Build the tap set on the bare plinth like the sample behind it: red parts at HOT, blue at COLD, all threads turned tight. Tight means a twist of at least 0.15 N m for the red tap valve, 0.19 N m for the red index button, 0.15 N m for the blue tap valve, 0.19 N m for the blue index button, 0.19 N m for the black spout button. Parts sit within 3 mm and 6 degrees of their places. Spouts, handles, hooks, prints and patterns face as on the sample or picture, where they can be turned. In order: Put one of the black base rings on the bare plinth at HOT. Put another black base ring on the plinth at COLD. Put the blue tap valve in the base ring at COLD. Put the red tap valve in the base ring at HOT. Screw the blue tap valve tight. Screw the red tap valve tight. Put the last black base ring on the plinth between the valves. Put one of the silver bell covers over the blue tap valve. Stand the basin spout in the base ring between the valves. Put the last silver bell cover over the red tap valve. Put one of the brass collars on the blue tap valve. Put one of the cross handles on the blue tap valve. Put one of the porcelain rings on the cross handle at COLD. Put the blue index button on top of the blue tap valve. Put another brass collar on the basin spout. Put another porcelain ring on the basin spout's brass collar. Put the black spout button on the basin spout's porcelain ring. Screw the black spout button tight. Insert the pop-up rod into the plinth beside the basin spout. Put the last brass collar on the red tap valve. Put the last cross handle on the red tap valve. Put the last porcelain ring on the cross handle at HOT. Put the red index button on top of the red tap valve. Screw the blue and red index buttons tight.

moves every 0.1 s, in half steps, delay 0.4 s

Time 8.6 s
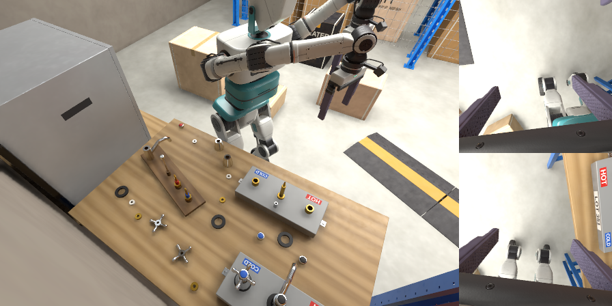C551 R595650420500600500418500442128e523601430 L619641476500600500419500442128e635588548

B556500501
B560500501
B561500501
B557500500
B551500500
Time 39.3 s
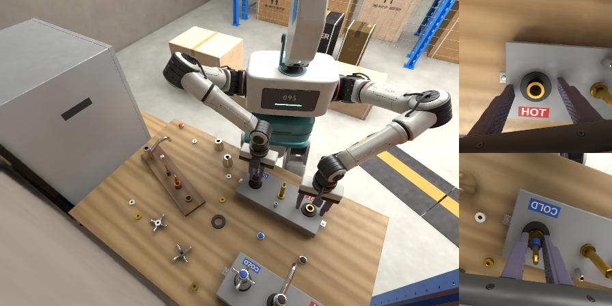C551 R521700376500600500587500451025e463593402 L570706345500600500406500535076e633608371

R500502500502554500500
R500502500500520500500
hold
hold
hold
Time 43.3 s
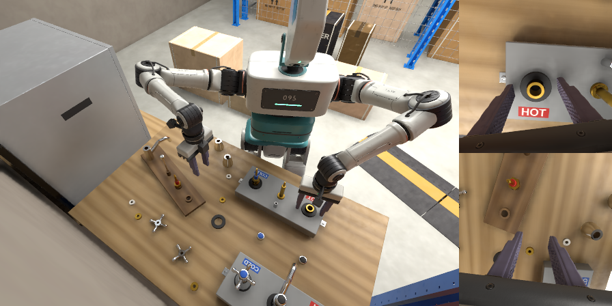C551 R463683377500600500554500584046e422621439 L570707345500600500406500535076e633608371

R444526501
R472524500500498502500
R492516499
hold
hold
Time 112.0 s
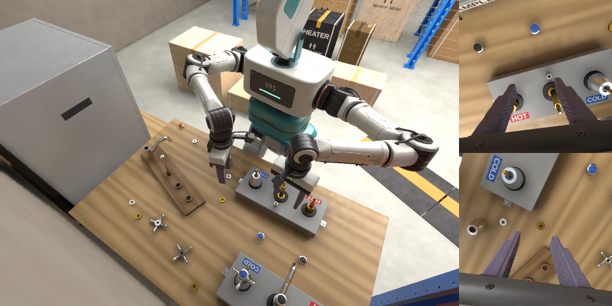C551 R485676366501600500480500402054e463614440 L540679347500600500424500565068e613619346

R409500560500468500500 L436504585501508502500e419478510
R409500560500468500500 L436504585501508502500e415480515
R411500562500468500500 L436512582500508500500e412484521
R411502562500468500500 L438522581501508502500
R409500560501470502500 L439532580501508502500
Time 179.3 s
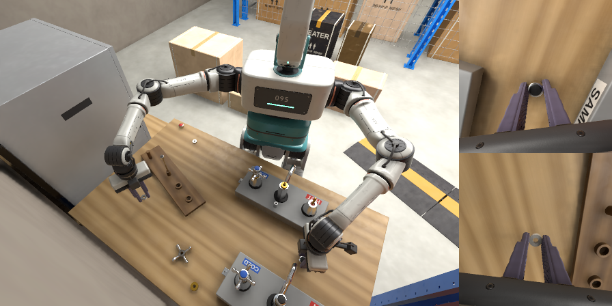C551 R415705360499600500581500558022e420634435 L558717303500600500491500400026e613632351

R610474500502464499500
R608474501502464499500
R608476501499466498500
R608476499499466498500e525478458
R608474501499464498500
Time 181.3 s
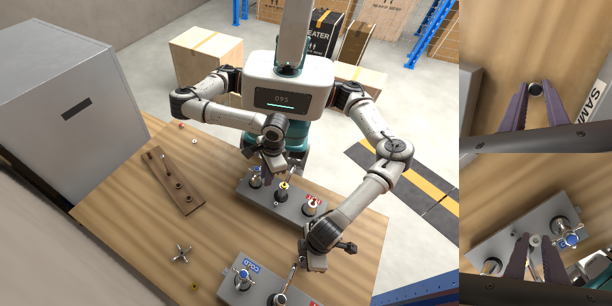C551 R531678360499600501470499595022e464617393 L558717303500600500491500400026e613632351

hold
hold
hold
hold
hold
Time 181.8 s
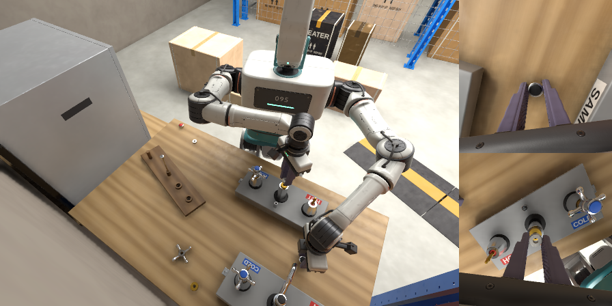C551 R546680360500600500467500594022e476617389 L558717303500600500490500400026e613632351

R498502499
R498506499
R500508500
R500510500
R500510500
R500510500
R500510500
R500510500
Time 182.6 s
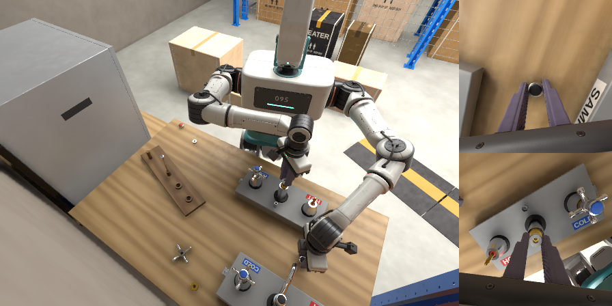C551 R545681360500600500467500594022e476618389 L558717303500600500491500400026e613632351

R500510500
R500510500
R500510500500498500500
R500510500500498500519
hold
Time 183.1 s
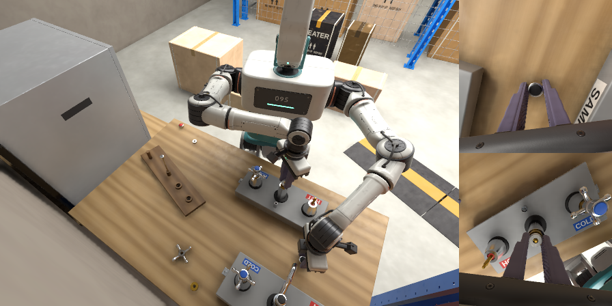C551 R546684360500600500467500594022e476619388 L558717303500600500491500400026e613632351

hold
hold
hold
R500500500
hold
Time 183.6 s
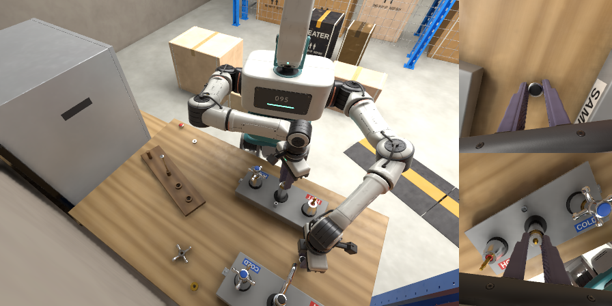C551 R546685360500600500466500594038e476620388 L558717303500600500491500400026e613632351

hold
R500486500
R498470501 L500498500
R487458504 L500488500
R467456509 L499472504
R438466517e444478524 L494454524
R411482523 L490440546
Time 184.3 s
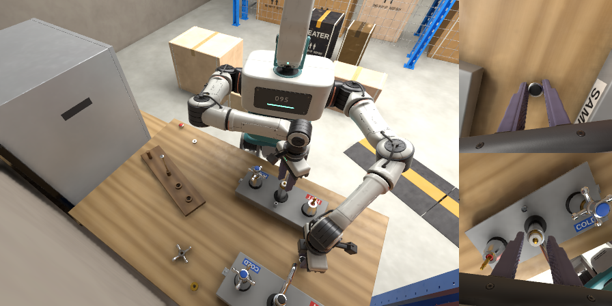C551 R545683360500600500466500594041e476619388 L558717303500600500491500400026e613632351

R398492529 L487436564500498500500
R396496529 L484440575502496499500
R396498529501502502500 L483442582502494499500
R396500529 L483444582502494499500e515454515
R396500529 L482444582502494499500
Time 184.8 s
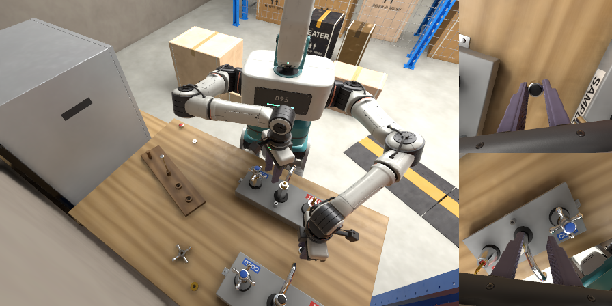C551 R527675365501600500466500594041e458616396 L556704311499600499491499400026e618624353

R395498527 L482444582
R395498527e434514575 L482444582502496499500
R395498527e441512579 L482444584502494499500
R396498529 L482448584502494499500
R394498530 L483454582
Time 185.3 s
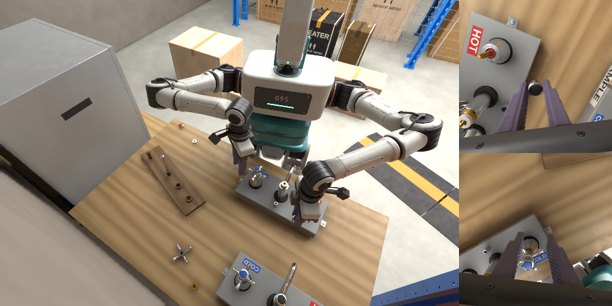C551 R499675373500600500467500594041e436620413 L551689334500600499496499400026e623612357

R395498527 L485470571502498499500
R395498527 L487490558
R395500527 L491510536
R395500527 L496518516
R395498527e487514570 L499514504e498498501
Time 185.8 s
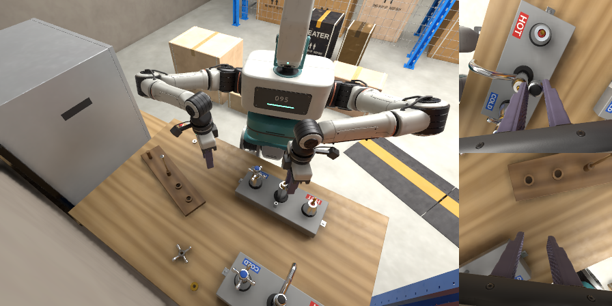C551 R470674381501600500466500594041e421625436 L547676355500600499500499400026e621603361

R395500527e491514563
R402506528e494516554
R411514525e497512549
R440520517e499512532
R469522507e499510519
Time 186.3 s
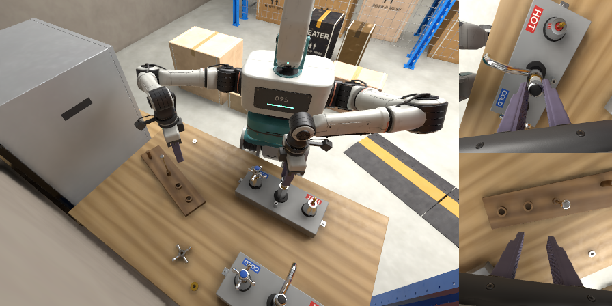C551 R441674389501600500467500594041e416631455 L546679360500600500500500400026e620602361

R490516501
L500500500
hold
R500500500
hold
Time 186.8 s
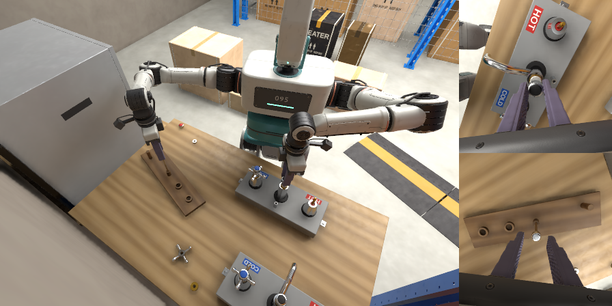C551 R427678393500600500467500594041e416633463 L546679360500600500500500400026e620602361

R500504500 L500502500
R501508502
R501512502 L500502500
R500512500 L500502500
R500512500
R500512500 L502502499
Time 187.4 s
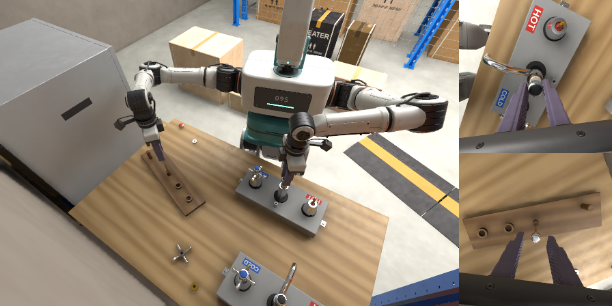C551 R427679393500600500467500594041e416634463 L546679360500600500500500400026e620602361

R500510500498498501500 L501504502
R500510500 L500504500
R501512502 L500504500
R501510502500500500468 L500504500
R500504500 L500506500
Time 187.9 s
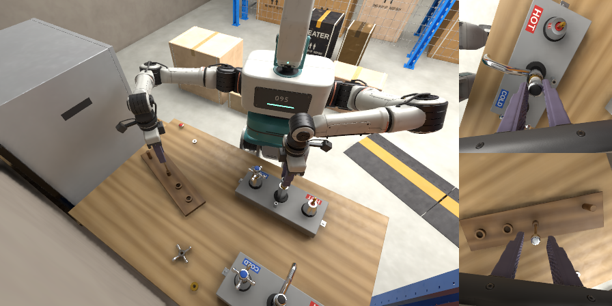C551 R427682393500600500466500594041e416634464 L546680360500600500500500400026e620603361

L500506500
hold
L500500500
hold
hold
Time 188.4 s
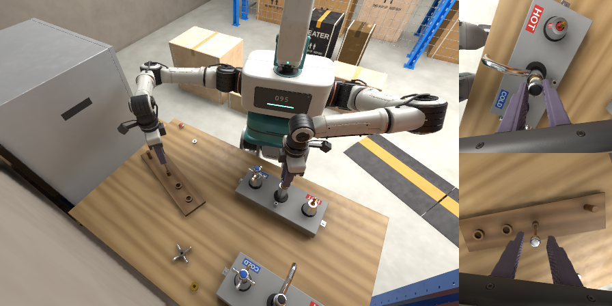C551 R428684393500600499466500594027e416635465 L546680361500600500500500400026e620603360

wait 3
R500490500 L500500500500526500500
R500478500 L500502500500556500500
R500466500 L500502500500582500500
R500458500 L500502500500600500500e504520491
R500450500502500499500 L502502499500610500500
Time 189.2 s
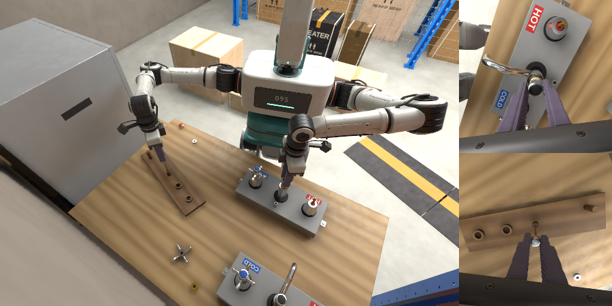C551 R428684393500600500466500594017e416635465 L546680361500600500498500400026e620604360

R500448500 L502502499500612500500
R499458498 L499502498500610500500
R500472500 L499502498500610500500e500520492
R500486500 L500502500500610500500
L501500502500610500500
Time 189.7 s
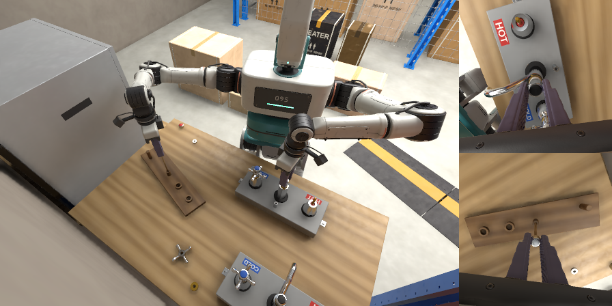C551 R428673393500600500466500594017e416632462 L546680361500600500422500437026e621610357

L498500501500610500500e498518494
L500500500500612500500
L500500500500612500500
L500500500500606500500
L500500500500590500500e497510497
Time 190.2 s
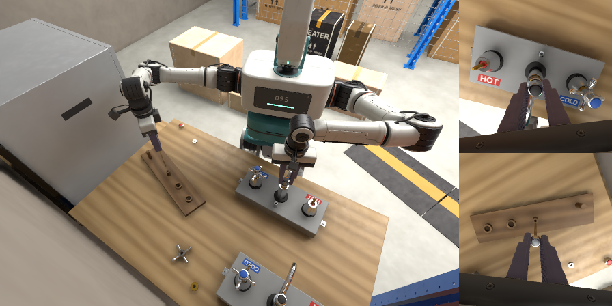C551 R427668393500600500466500594017e416631460 L546681360500600500406500535026e621616355

L501500502500568500510
L501500502500538500509
L500500500500514500500
hold
hold
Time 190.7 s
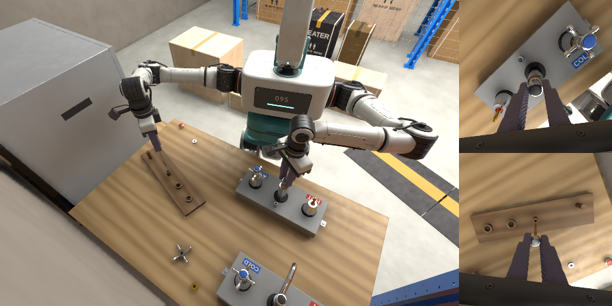C551 R427668393500600500466500594017e416631460 L546681360500600500473500596026e620620354

hold
hold
L500500500500460500500
L500500500500418500500
L500500500500398500500e502478506
L500500500500392500500
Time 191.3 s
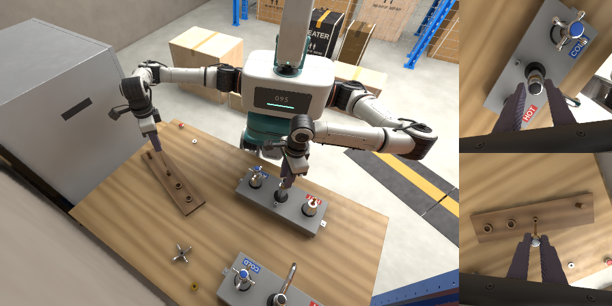C551 R427668393500600500466500594017e416631460 L546681360500600500484500599035e620621354

L500500500500390500500
L500500500500388500500
L500500500500388500500e500476508
L500500500500390500500
L500500500500390500500
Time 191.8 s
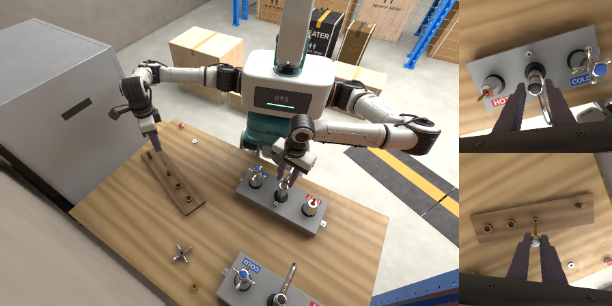C551 R427668393500600500466500594017e416631460 L546681360500600500412500548035e621616355

L500500500502390499500e503476510
L500500500501390502500
L500500500500388500500
L500500500500388500500
L500498500500390500500e499472513
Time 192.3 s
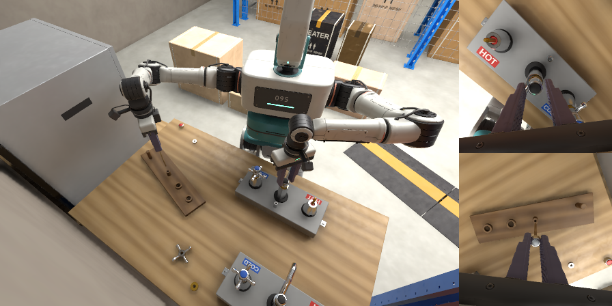C551 R427668393500600500466500594017e416631460 L546681361500600500410500457035e621612356

L501500502500390500500
L500500500500390500500
L500500500500390500500e496472516
L500500500500390500500
L500500500500390500500
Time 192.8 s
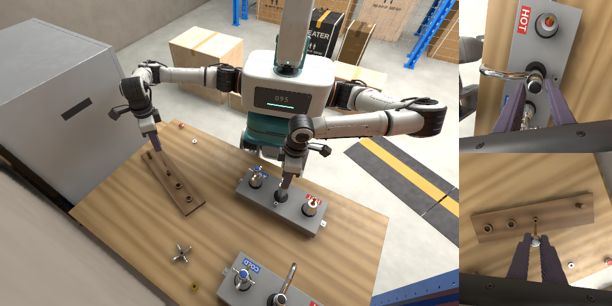C551 R427668393500600500466500594017e416631460 L546681360500600500492500400035e620605359

L500500500500388500500e493468521
L500498500500388500500
L500498500500390500500
L500500500500390500500
L500500500499390498500
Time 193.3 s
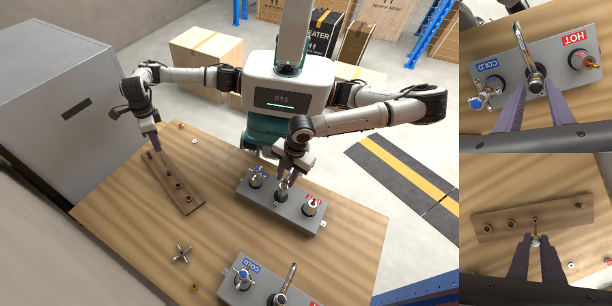C551 R427668393500600500466500594017e416631460 L546681360500600500582500442035e619598363

L500500500499396498500e483464528
L500500500500408500483
L500500500500444500500
L502500499500480500500
hold
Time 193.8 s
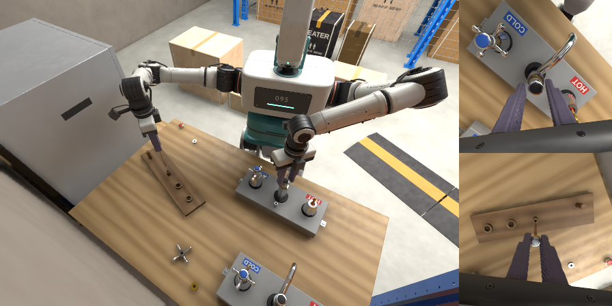C551 R427668393500600500466500594017e416631460 L546681361500600500591500541035e616589369

L500500500500500500500
hold
hold
hold
L500500500500500500490
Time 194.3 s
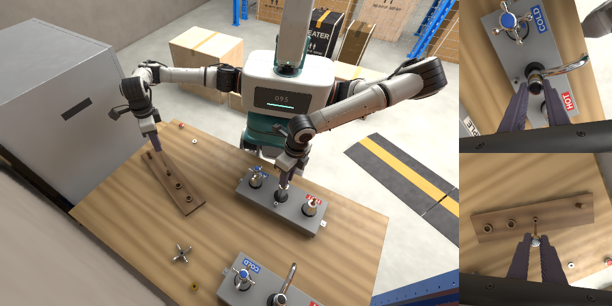C551 R427668393500600500466500594017e416631460 L546681360500600500571500570026e614585373

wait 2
L500500500500530500500
L500500500500564500500
L500500500500588500500
L500500500500602500500
L500500500500608500500
L500500500500610500500e511528480
L500500500500612500500
L500500500500612500500
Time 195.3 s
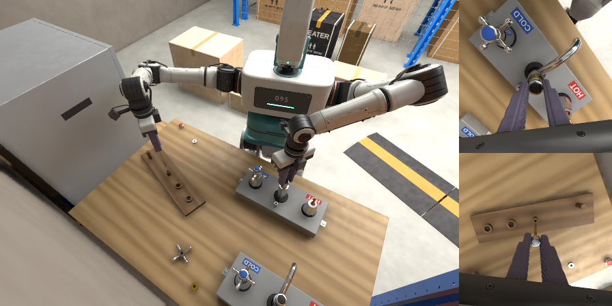C551 R427668393500600500466500594017e416631460 L546681360500600500597500526026e617591368

L500500500500610500500
L500500500500610500500e506526486
L500500500500610500500
L500500500500610500500
L500500500500610500500e504524486
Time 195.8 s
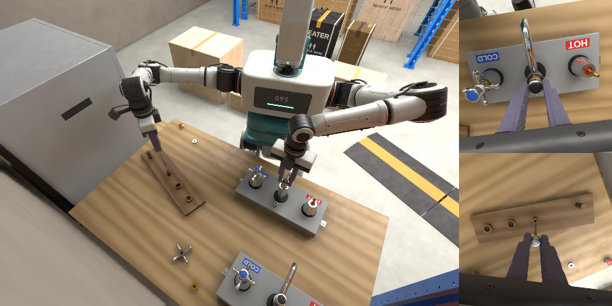C551 R427668393500600500466500594017e416631460 L546681360500600499571499430026e619599362

L500500500500612500500
L500500500500612500500
L500500500500610500500e502524491
L500500500500610500500
L500500500500610500500
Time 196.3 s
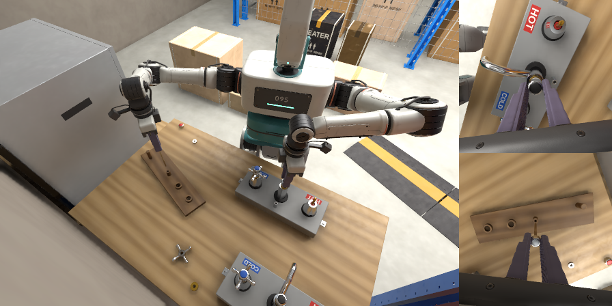C551 R427668393500600500466500594017e416631460 L546681360500600499476499403026e621606359

L500500500500612500500e500520492
L500500500500612500500
L500500500500610500500
L500500500500610500500e498516494
L500500500500612500500
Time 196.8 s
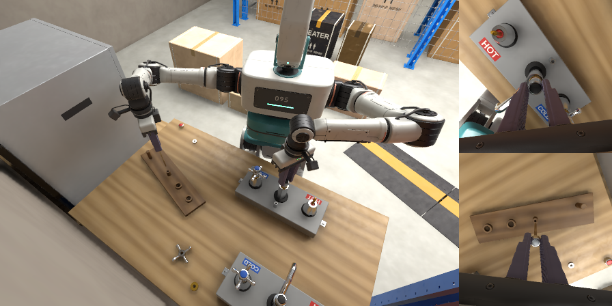C551 R427668393500600500466500594017e416631460 L546681361500600500407500462026e621612357

L500500500500608500500
L500500500500594500500
L500500500500574500510
L500500500500544500509
hold
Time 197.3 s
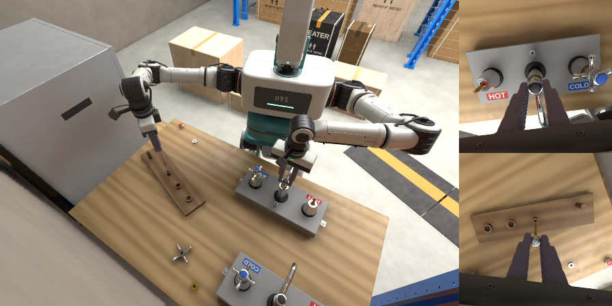C551 R427668393500600500466500594017e416631460 L546681360500600500428500569026e621619354

hold
L500500500500500500500
hold
hold
hold
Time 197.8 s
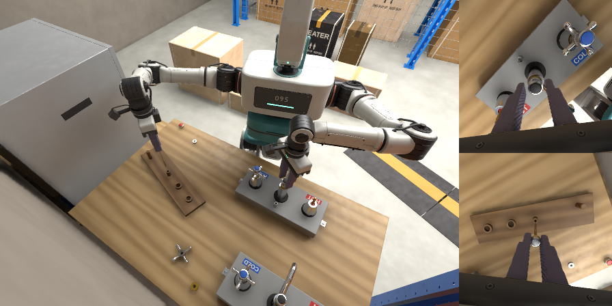C551 R427668393500600500466500594017e416631460 L546681360500600500465500594035e620621354

hold
L500500500500460500500e501486504
L500500500500418500500
L500500500500398500500
L500500500500392500500e502482506
L500500500500390500500
L500500500500388500500e502476508
L500500500500388500500
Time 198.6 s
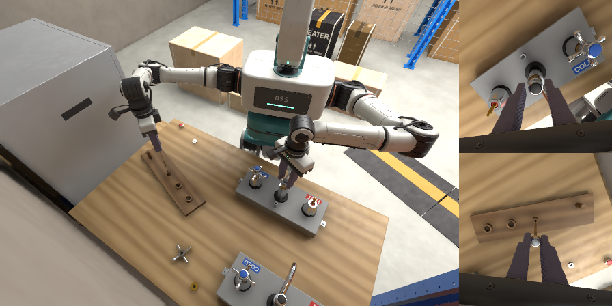C551 R427668393500600500466500594017e416631460 L546681360500600500439500580035e621619354

L500500500500390500500
L500500500500390500500e500480508
L500500500500390500500
L500500500500390500500e501474510
L500500500501388502500
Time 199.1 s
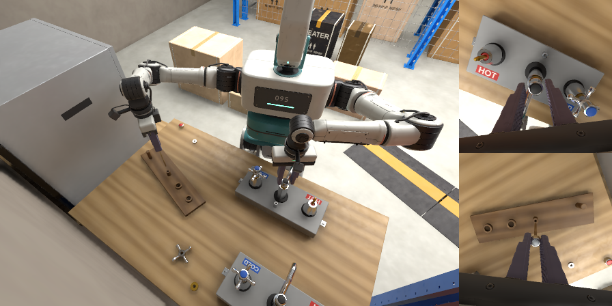C551 R427668393500600500466500594017e416631460 L546681360500600500402500478035e621612356

L500500500500388500500
L500500500500390500500e497474513
L500500500500390500500
L501498502500390500500
L500498500500390500500e494470516
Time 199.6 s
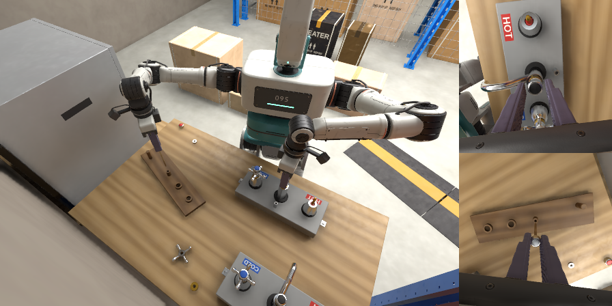C551 R427668393500600500466500594017e416631460 L546681360500600500470500405035e620606359

L500500500500390500500
L500500500500388500500
L500500500500388500500
L500500500500390500500e488466524
L500500500499390498500
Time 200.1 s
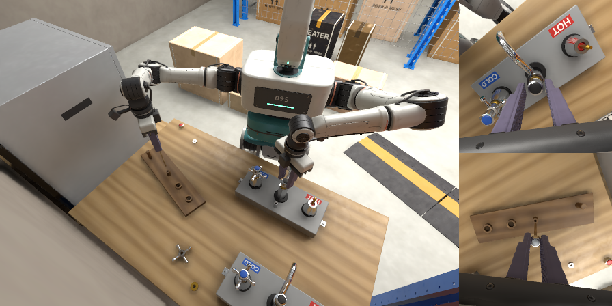C551 R427668393500600500466500594017e416631460 L546681360500600500567500425035e619598363

L500500500499390498500
L500500500500390500500
L500500500500396500500
L500500500500408500484
L500498500498444501500
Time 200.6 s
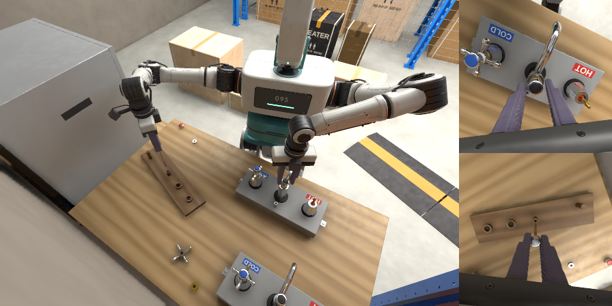C551 R427668393500600500466500594017e416631460 L546681360501600500598499520035e616590369

L500500500500480500500
hold
L500500500500500500500
hold
L500500500500500500490
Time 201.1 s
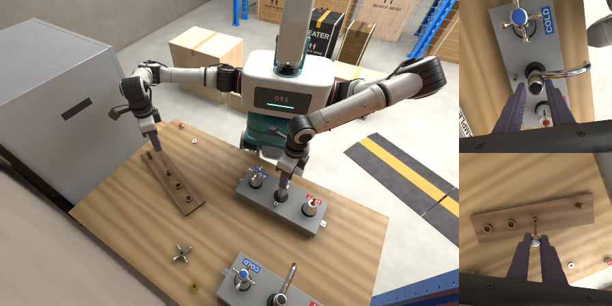C551 R427668393500600500466500594017e416631460 L546681361500600500557500582026e614584374

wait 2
L500500500500542500500
L500500500500582500500e511520480
L500500500500602500500
L500500500500608500500
L500500500500610500500
L500500500500610500500
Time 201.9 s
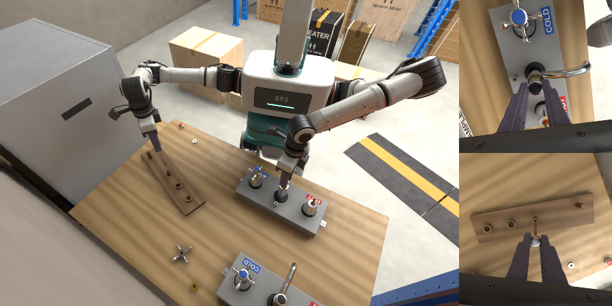C551 R427668393500600500466500594017e416631460 L546681361500600500573500568026e615587371

L500500500500610500500e511528480
L500500500500610500500
L500500500500610500500
L500500500500610500500
L500500500500612500500e504526486
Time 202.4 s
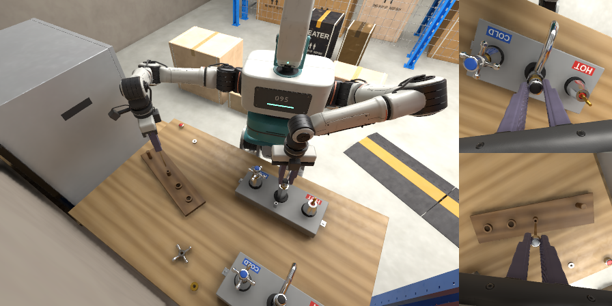C551 R427668393500600500466500594017e416631460 L546681361500600500597499474026e618595365

L500500500502612499500
L500502500500610500500
L500502500500610500500e503524489
L500502500500610500500
L500502500500610500500
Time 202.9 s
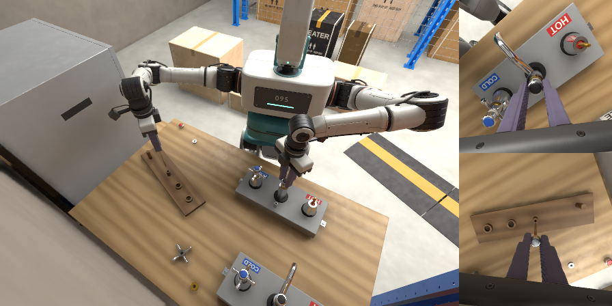C551 R427668393500600500466500594017e416631460 L546681360500600499526499404026e620603360

L500502500502612499500e501524489
L500502500502612499500
L500502500500610500500
L500502500500610500500e498522492
L500502500500612500500
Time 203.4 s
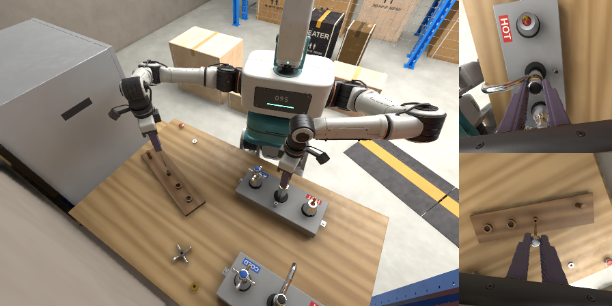C551 R427668393500600500466500594017e416631460 L546681360500600500430499428026e621610357

L500502500500612500500
L500502500500610500500e498516494
L500502500500610500500
L500502500500604500500
L500502500500592500510
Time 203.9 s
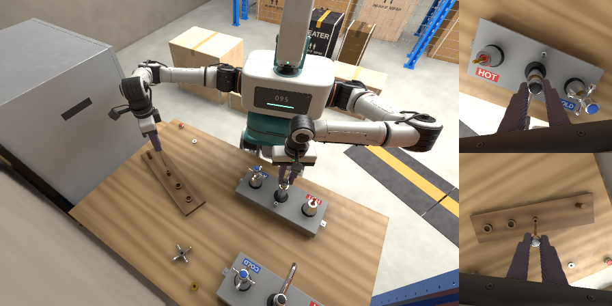C551 R427668393500600500466500594017e416631460 L546681360500600500401500514026e621615355

L500502500500558500509
hold
hold
L500500500500500500500
hold
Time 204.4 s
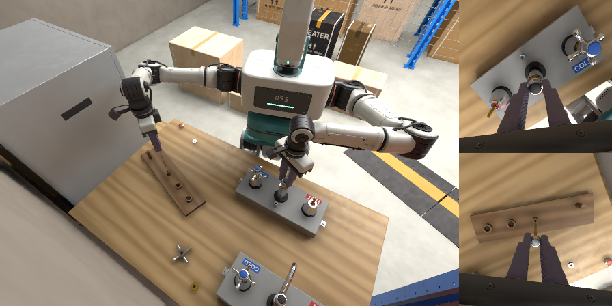C551 R427668393500600500466500594017e416631461 L546681360500600500456500590026e620620354

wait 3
L500500500500460500500e501486504
L500500500500418500500
L500500500500398500500
L500500500500392500500
L500500500500388500500e502478508
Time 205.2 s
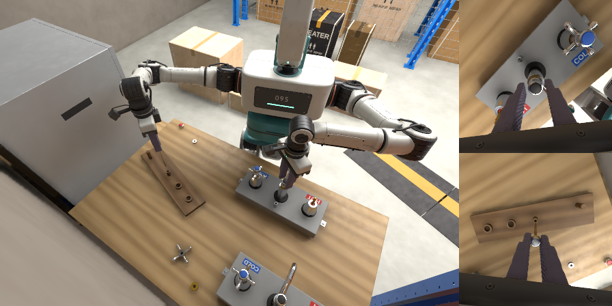C551 R427668393500600500466500594017e416631461 L546682360500600500462500592035e620620354

L500498500500388500500
L501500502500390500500
L500500500500390500500e500478508
L500500500500390500500
L500500500500390500500
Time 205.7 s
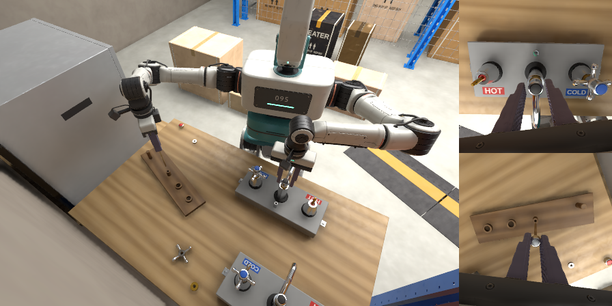C551 R427668393500600500466500594017e416631460 L546682360500600500404500529035e621616355

L500500500500390500500e501474510
L500500500500388500500
L500500500500388500500
L500500500501390502500
L500498500498390501500e498470515
